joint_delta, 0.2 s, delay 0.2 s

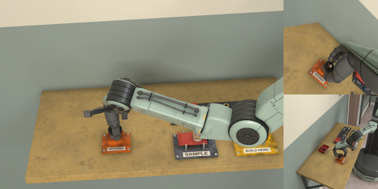R joints 24 32 72 -33 -87 62, 636 -361 65, -1 0 -100, 1 -100 0, 51, tips 19 21 149, 31 91 150, 8 91 150, -14 49 79. Torso joints 681. Camera 703 739 1094, -11 -77 -63, -98 18 -4

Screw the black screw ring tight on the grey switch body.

R556434608665622151501t500499500i500500500m500501500r500500501
